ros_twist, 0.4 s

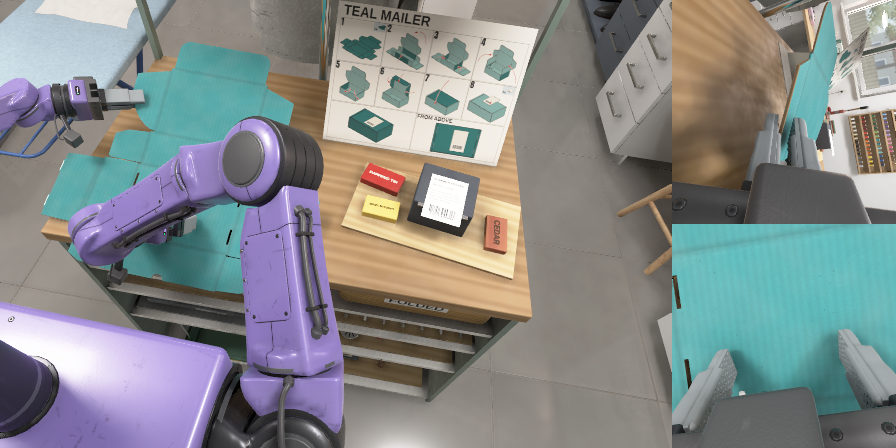R 433 110 36, 67 2 -74, 4 -100 0, 94. L 668 249 114, 53 -83 -20, -31 -41 86, 11. Camera 13 -270 749, 56 6 -83, 18 -98 6

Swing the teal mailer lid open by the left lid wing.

right_twist: {linear: {x: 0.003, y: 0.000, z: -0.036}, angular: {x: 0.00, y: 0.00, z: 0.00}}
right_gripper: {position: 0.094}
left_twist: {linear: {x: -0.074, y: -0.002, z: 0.019}, angular: {x: 0.21, y: -0.86, z: -0.39}}
left_gripper: {position: 0.011}
